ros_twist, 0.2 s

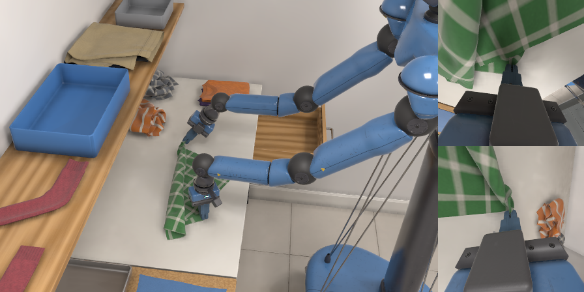R 776 -239 809, 59 5 -81, 81 -11 58, 2. L 653 128 774, 0 -1 -100, -89 -45 0, 2. Base. Camera 459 1408 2083, 9 -78 -62, -99 -13 2

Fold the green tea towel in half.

right_twist: {linear: {x: 0.000, y: -0.001, z: 0.015}, angular: {x: 0.00, y: 0.00, z: 0.00}}
right_gripper: {position: 0.000}
left_twist: {linear: {x: 0.003, y: 0.001, z: 0.025}, angular: {x: 0.00, y: -0.07, z: -0.04}}
left_gripper: {position: 0.000}
cmd_vel: {linear: {x: 0.000, y: 0.000}, angular: {z: 0.00}}
